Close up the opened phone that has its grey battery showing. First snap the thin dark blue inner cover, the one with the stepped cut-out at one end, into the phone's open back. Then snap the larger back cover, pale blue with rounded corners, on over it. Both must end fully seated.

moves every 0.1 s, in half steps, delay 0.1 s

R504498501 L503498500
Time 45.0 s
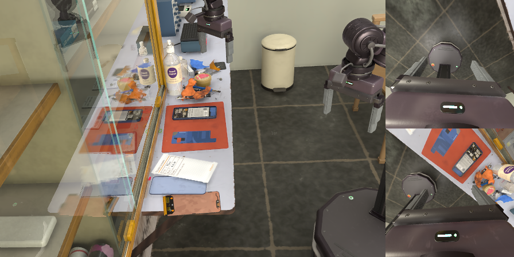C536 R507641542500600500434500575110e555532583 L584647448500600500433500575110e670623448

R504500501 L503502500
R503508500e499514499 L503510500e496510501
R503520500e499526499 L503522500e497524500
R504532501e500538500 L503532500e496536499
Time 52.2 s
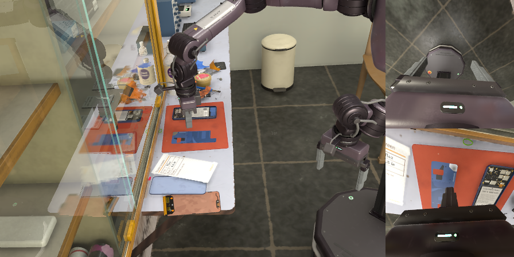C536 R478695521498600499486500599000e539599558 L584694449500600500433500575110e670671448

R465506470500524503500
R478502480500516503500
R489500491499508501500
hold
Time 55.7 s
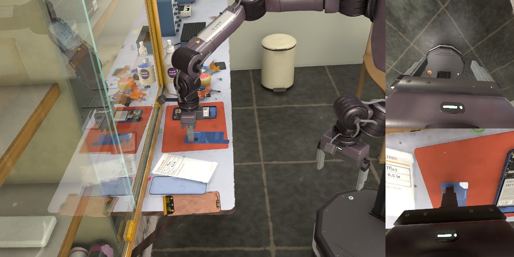C536 R482702513496600501505499600000e537602554 L585694448500600500433500575110e670671448

R551500498
R550500499
R541500499
R527500499
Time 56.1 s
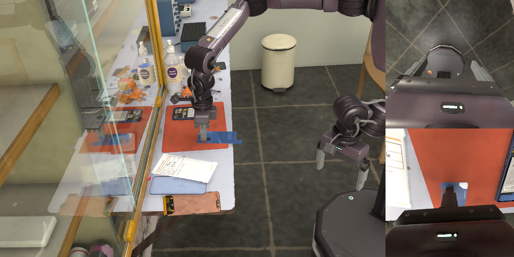C536 R493702513496600501505499600000e540602562 L585695448500600500433500575110e670671448

R516500499
hold
hold
hold
R506488500500502500540
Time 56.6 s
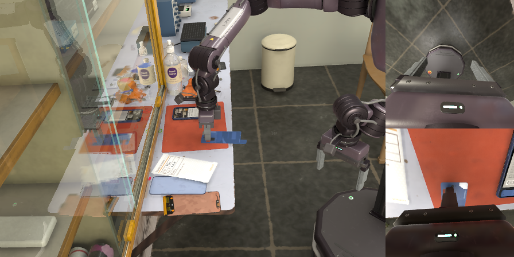C536 R495702512496600501505499600000e541602563 L585695448500600500433500575110e670671448

R514478500499502499540
R540476498499504499540
R569482499500508497540
R583492499500510497540
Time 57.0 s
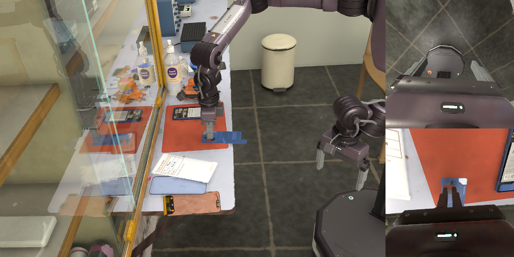C536 R499699512497600501507500600017e542601566 L584695448500600500433500575110e670671448

R582500501500510497540
R559508501500506497530
R533514499
R516510499
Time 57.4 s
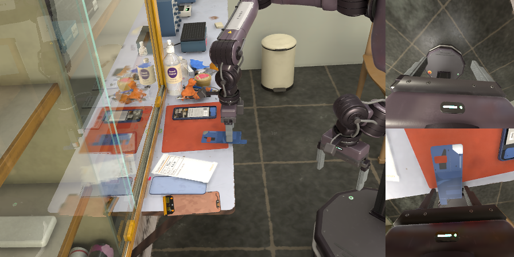C536 R515699512499600501513499599075e545601573 L585694448500600500433500575110e670671448

hold
hold
hold
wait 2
R500500500
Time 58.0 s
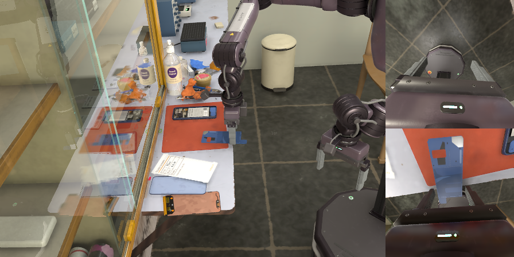C536 R517700512500600501513499599076e545601573 L585694448500600500433500575110e670671448

hold
hold
hold
R503502500499502499500
R504506499499504499500
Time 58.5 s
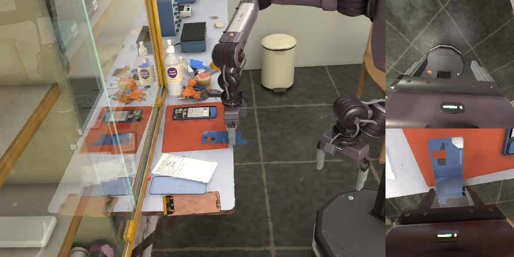C536 R516700512500600501513499599076e545601573 L585695448500600500433500575110e670671448

R503508500
R503508500
R503506500
hold
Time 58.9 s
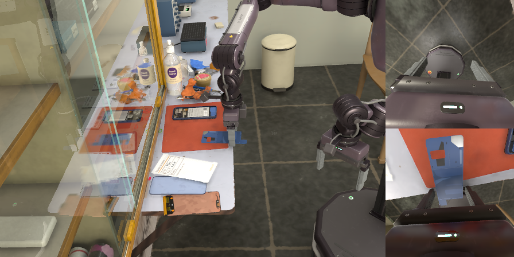C536 R517702512500600500515500599076e545602572 L585695448500600500433500575110e670671448

hold
R503500500500500500485
hold
hold
hold
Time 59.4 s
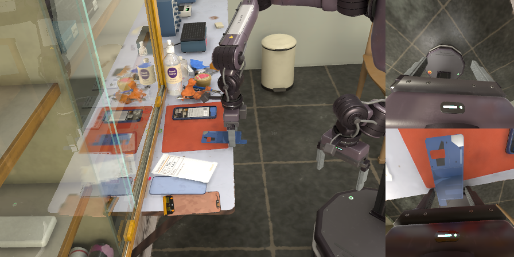C536 R517703512500600500515500599076e545602572 L585695448500600500433500575110e670671448

hold
hold
hold
R501500501500500500494
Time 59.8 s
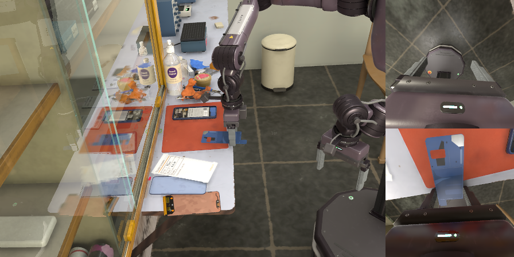C536 R517703512500600500515500599065e545602572 L585695448500600500433500575110e670671448

hold
hold
R500488503
R497476508
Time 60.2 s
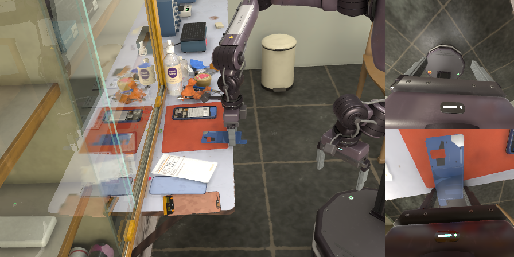C536 R517703512501600500515500599065e545602572 L585695448500600500433500575110e670671448

R488466523
R477464539500498500500
R464474558500496500500
R455488572499494499500
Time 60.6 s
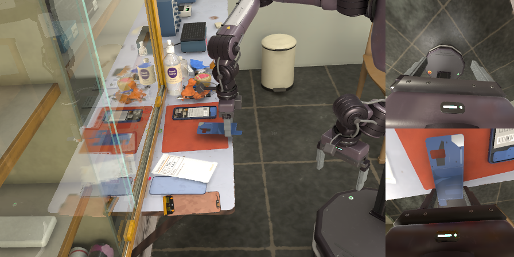C536 R512696519500600500514500599065e548600576 L585694448500600500433500575110e670671448

R453496577500494497500
R453498577501494499500
R453496577500494500500
R454496576500494500500
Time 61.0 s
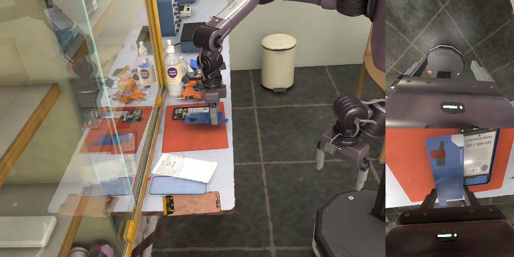C536 R501695536502600499509500600065e551600581 L584695448500600500433500575110e670671448

R457498567
R463502559501496499500
R477510539
R488514520
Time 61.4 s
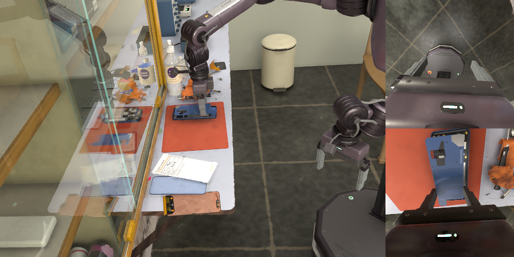C536 R492696550504600499506500600065e551600582 L585694448500600500433500575110e670671448

R499508507
hold
R503498500
hold
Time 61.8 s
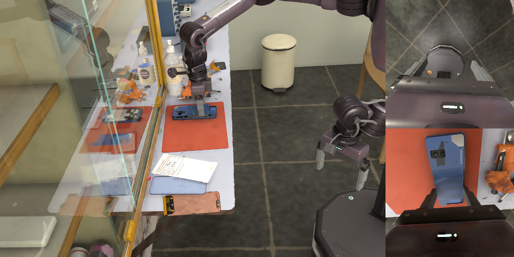C536 R491698551503600500506500600065e551600581 L585695448500600500433500575110e670671448

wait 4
R504496499
hold
hold
R503498500
hold
R503500500
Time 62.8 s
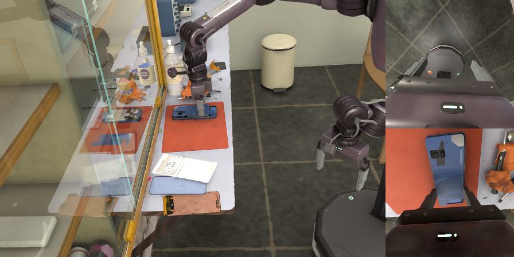C536 R491698551503600500506500600065e551600581 L585695448500600500433500575110e670671448

R501504501500498503500
R501508501
R501508501
R503504500
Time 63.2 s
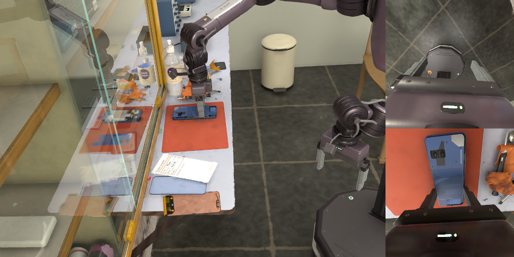C536 R491699552502600500505500600065e551600581 L585695448500600500433500575110e670671448

hold
R503504500
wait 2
R503504500499500499510
R503504500499500499507
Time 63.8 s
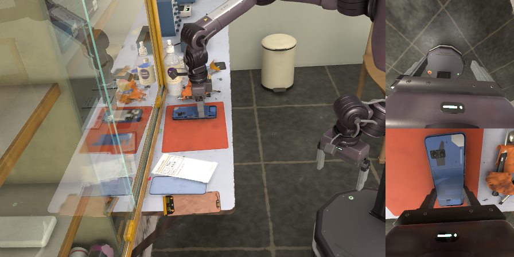C536 R491699552502600500505500600065e551600581 L585695448500600500433500575110e670671448

hold
R503504500500500500500
hold
hold
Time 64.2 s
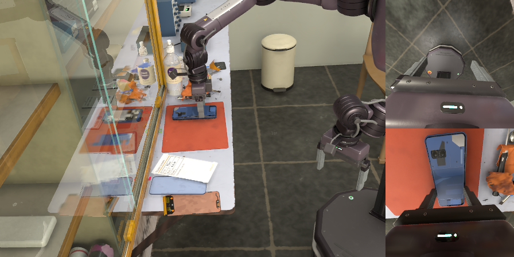C536 R491699551502600500505500600072e551601580 L585695448500600500433500575110e670671448

R503500503
R503496503499500501500
R503492503499500504500
R501488501500500506500
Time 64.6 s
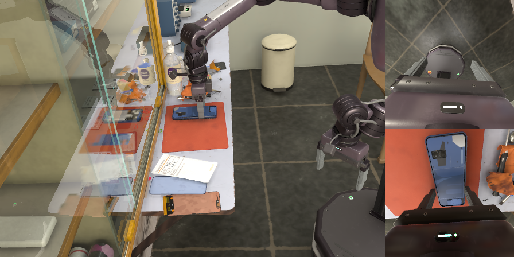C536 R491699551502600500505500600072e551600581 L584695448500600500433500575110e670671448

R501488499
hold
R503496500
hold
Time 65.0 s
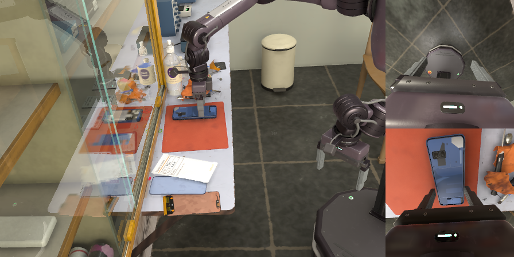C536 R491698552500600500505500600072e552600583 L585694448500600500433500575110e670671448

hold
R503498500500502500460
R503498500500502500460
R503498500500500500460
hold
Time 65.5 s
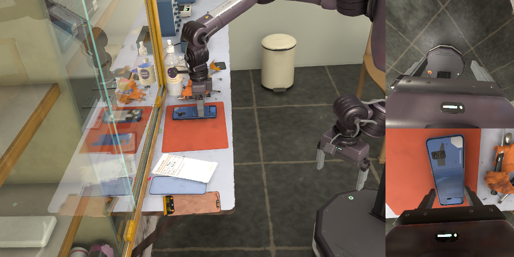C536 R491698552500600500505500600072e552600582 L585695448500600500433500575110e670671448

hold
R503498500500500500460
R503498500500500500466
hold
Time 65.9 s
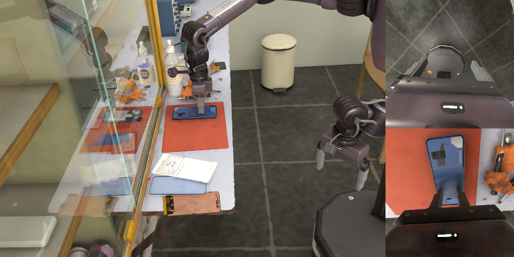C536 R491698552500600500505500600032e552600582 L585695448500600500433500575110e670671448

hold
hold
hold
hold
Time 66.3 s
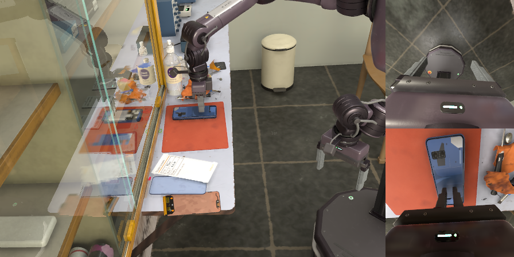C536 R491698552500600500505500600014e552600582 L585695448500600500433500575110e670671448

R497498500
R486498500
R477498500
R470500501
R475504503
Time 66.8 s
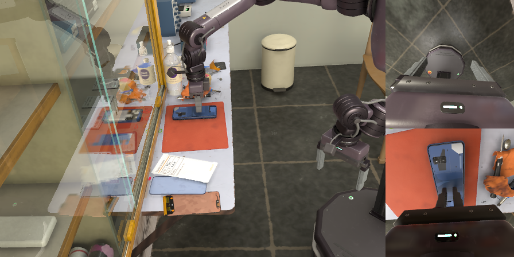C536 R488698552500600500505500600014e550601580 L585694448500600500433500575110e670671448

R487508501
R497512500
R500514500501502501500
R501520501
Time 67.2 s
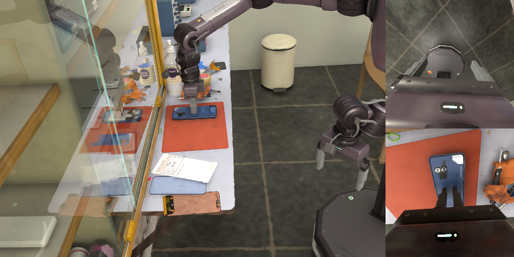C536 R484699552500600500505500600014e548602576 L585694448500600500433500575110e670671448

R501526501
R501528501
hold
hold
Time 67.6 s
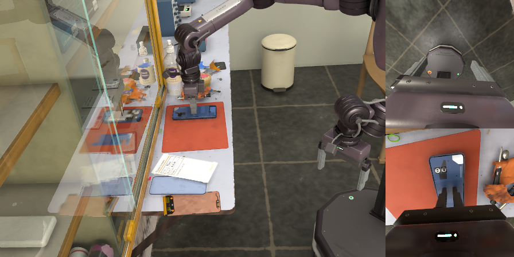C536 R484699552499600500506500600014e547602576 L585694448500600500433500575110e669670448

R501530501
R501532501
R501534501
R501538501
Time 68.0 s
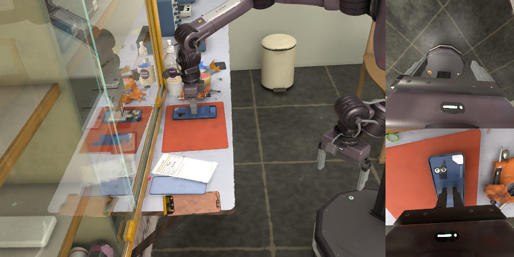C536 R484699552499600500506500600014e547602575 L585694448500600500433500575110e669671448

hold
hold
hold
R501526501
R501512501
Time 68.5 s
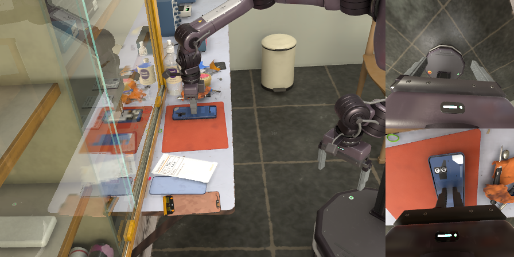C536 R484700552499600500506500600014e547602575 L585694448500600500433500575110e669671448

R501490496
R500468486
R502462453499506501500
R502474419499510501500
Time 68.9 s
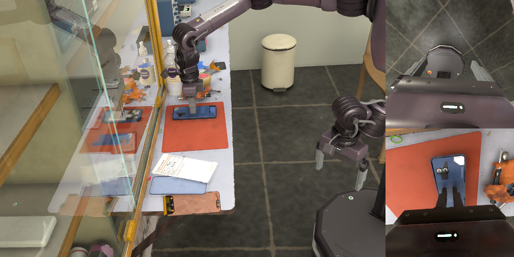C536 R483697551500600500506500600014e547602576 L584695449501600500433501575110e669671448

R500488400500512500500 L506500497
R498498395500514500500
R497500394500514500500e471504433
R498500395501514501500e470504426
